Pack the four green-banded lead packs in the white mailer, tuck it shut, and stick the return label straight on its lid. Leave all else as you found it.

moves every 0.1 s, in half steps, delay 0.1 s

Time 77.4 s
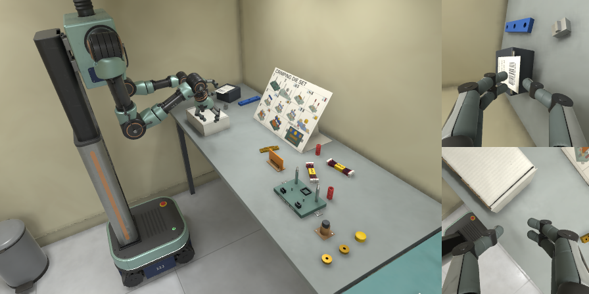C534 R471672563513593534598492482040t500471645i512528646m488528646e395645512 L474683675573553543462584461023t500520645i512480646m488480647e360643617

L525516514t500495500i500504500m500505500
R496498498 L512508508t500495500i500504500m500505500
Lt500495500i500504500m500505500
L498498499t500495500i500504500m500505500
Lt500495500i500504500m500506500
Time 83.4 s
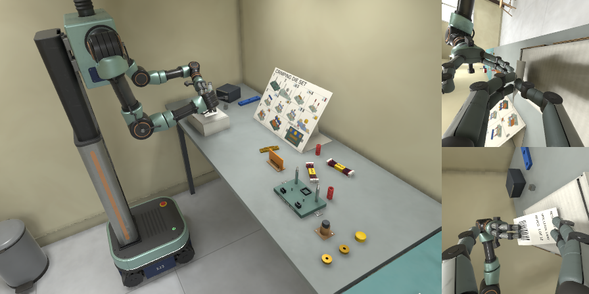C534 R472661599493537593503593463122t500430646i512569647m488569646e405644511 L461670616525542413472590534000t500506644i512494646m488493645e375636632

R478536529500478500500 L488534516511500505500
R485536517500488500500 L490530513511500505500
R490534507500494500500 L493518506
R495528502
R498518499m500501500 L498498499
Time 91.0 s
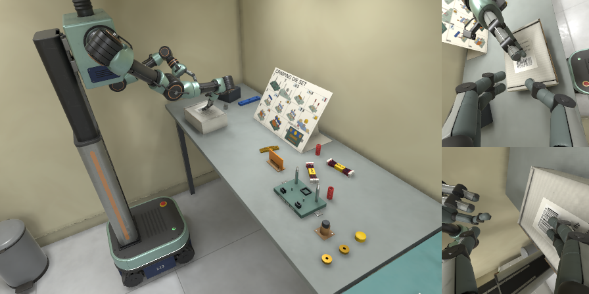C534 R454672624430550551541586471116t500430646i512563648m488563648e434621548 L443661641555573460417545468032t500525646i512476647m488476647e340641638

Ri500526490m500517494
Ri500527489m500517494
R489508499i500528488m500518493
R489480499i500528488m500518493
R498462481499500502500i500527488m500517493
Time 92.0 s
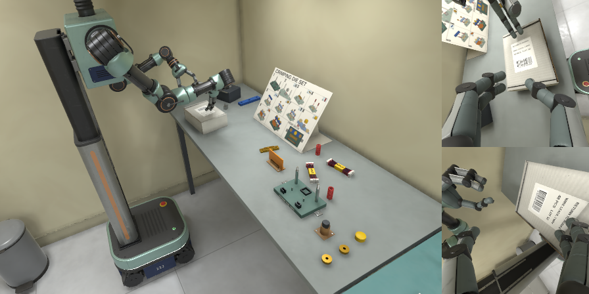C534 R458663608439560552549580466126t500430646i512582642m488573645e426631540 L443661641555573460417545468032t500525646i512476647m488476647e339641638

R531500404491506476500i500491503
R530500403492504479500
R530500402490506478500i500498501
R530500403490506478500
R526500411492504479500
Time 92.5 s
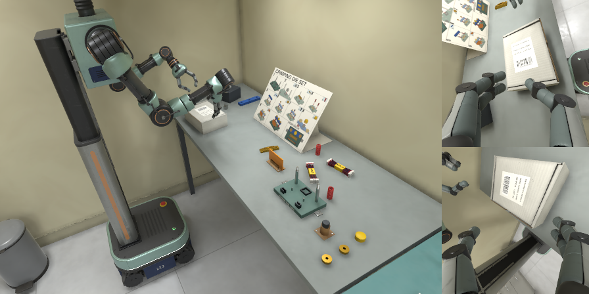C534 R467664583456575549562565456122t500430646i512570646m488569646e423638522 L443661641555573460417545468032t500525646i512476647m488476647e339641638

R522500424493504481500
R516500448495504487500
R507498477
hold
hold
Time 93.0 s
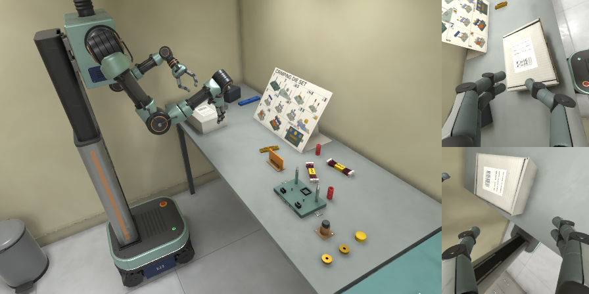C534 R472664569467582547568555452122t500430646i512569647m488569646e423640508 L443661641555573460417545468032t500525646i512476647m488476647e340641638

hold
hold
R494500528507504510500 L509510491
R487498560513508519500 L524524482
R484498587518512528500 L539538474
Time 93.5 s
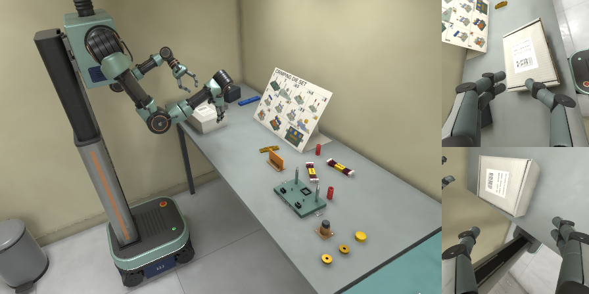C534 R471664573464579550565560453122t500430646i512569647m488569646e423640509 L444662640555573460417545468032t500525646i512476647m488476647e340642636

R483498598521514532500 L545544470
R480498603520514533500 L546546468
R479498603520514533500 L541546468
R478500600521514532500 L530546474
R478506594520514529500 L520544481
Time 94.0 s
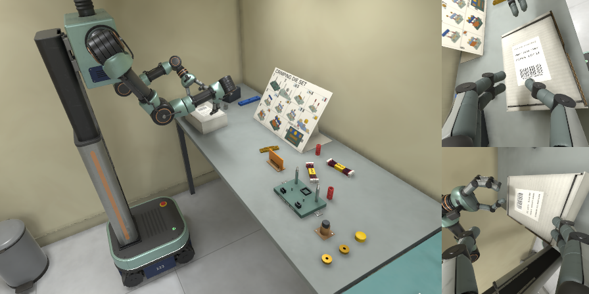C534 R466664599451556567538583459122t500430646i512569647m488569646e424637524 L456674632555573460417545468032t500525646i512476647m488476647e352644623

R482524567512508521500 L508538488
R488538534507500510500 L503528495
R493538510 L499522497
R497530501 L498516499
R499518497 L498514499
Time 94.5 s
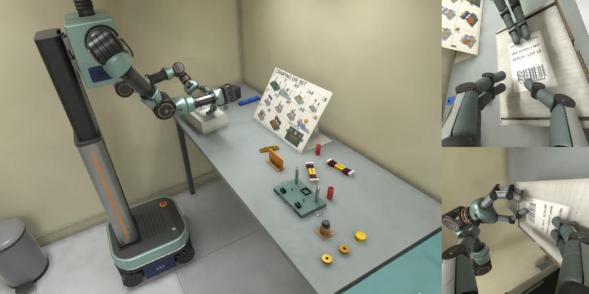C534 R463670612447543573526590465121t500430646i512567647m488568647e425635531 L458682630555573460417545468029t500523645i512476647m488476647e354644619

Ri500503499 Lt500504501
Ri500505498m500504499 Lt500506502
Ri500507498m500506499 L501510503t500507502
Ri500508498 Lt500508503
Ri500510497m500508498 Lt500509503
R498504499i500510497m500509498 L499506502t500510503
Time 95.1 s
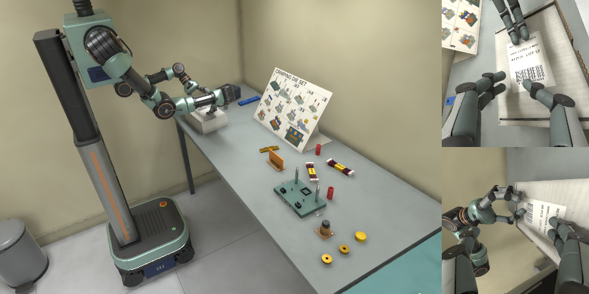C534 R463671612447544573527590465117t500430646i512564648m488564648e426634531 L458682630555573460417545468028t500521644i512476647m488476647e354644619

R498488499i500511497m500510498 L499488502t500510503
R498466495500502500500i500512497m500510497 L494464504501498503500t500511503
R505450469495502491500i500509497m500508497 L475440511497486505500
R508446440491504482500i500499500m500500499 L449430518494470508500t500498500
R510468412484502473500i500495501m500496501 L428442522490458511500t500494499
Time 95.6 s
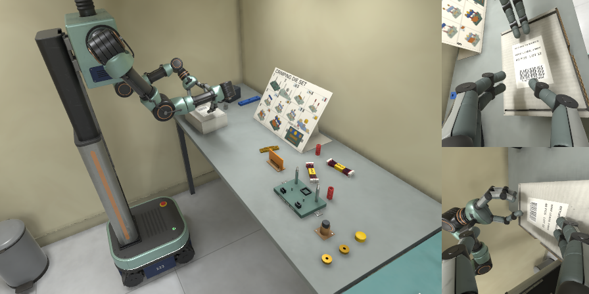C534 R465664608450548572530588462126t500430646i512575645m488574645e423636530 L455674633556574463418542462038t500532647i512476647m488476647e353644620

R510492399481498465500i500495502 L423456524489452515500
R513504396480496462500i500496501m500497501 L424466526488448516500t500497499
R516508399479496464500 L426470525488448516500
R515508412479496468500i500499500 L435474521489456515500
R511504430483498475500m500499500 L449478516492466512500
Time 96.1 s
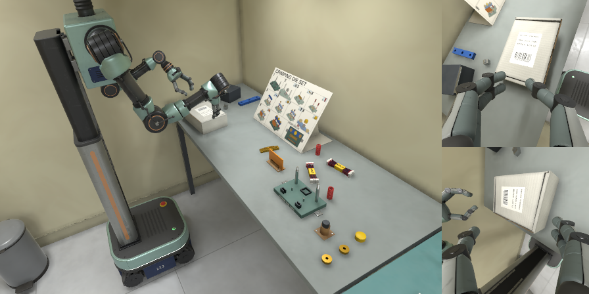C534 R469664582468573561554566449122t500430646i512569647m488570646e418641515 L436664639558579481439527426032t500525646i512476647m488476647e333644623

R503502460492498485500 L471486511495480506500
R500500487
R501498498500500500500
L501500498500500500500
hold
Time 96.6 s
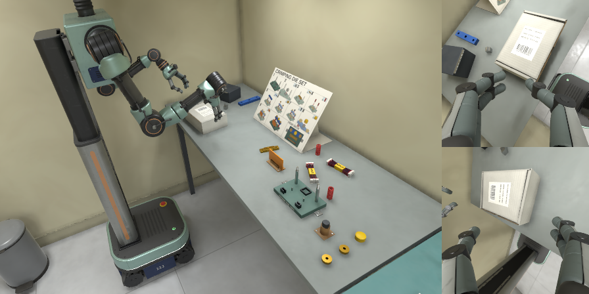C534 R470664575475579556561558446122t500430646i512569647m488569647e417642508 L431662642557581485447522418032t500525646i512476647m488476647e327642627

hold
L496498498
hold
R497500501
R496500498 L496498498
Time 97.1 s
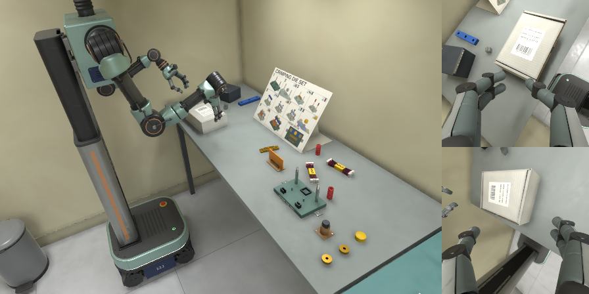C534 R470664575475579556560558446122t500430646i512569647m488569647e417642508 L431662641557581485447522418032t500525646i512476647m488476647e327642627

hold
hold
R498498499
L498500499
hold
hold
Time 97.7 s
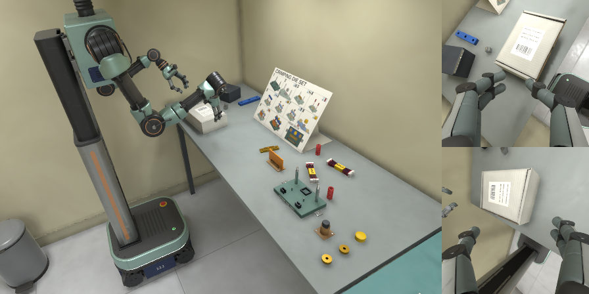C534 R470664575475579556560558446122t500430646i512569647m488569647e417642508 L430662641557581485447522418032t500525646i512476647m488476647e326642627

hold
hold
hold
hold
hold
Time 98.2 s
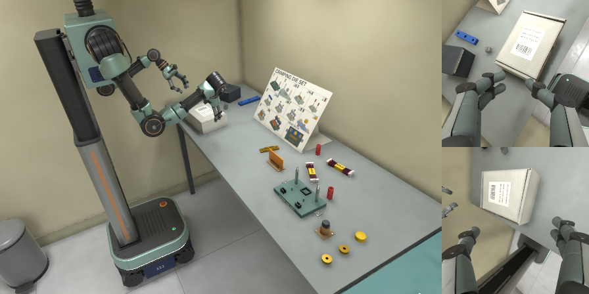C534 R470664575475579556560558446122t500430646i512569647m488569647e417642508 L430662641557581485447522418032t500525646i512476647m488476647e326642627

hold
hold
hold
hold
hold
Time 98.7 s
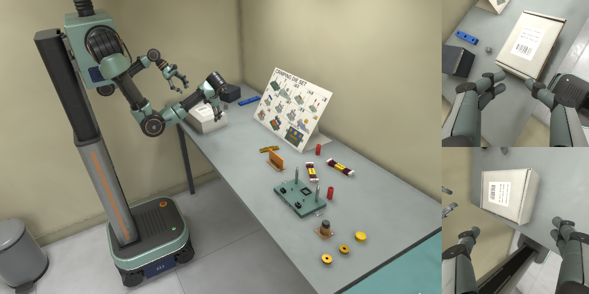C534 R470664575475579556560558446122t500430646i512569647m488569647e417642508 L430662641557581485447522418032t500525646i512476647m488476647e326642627

done
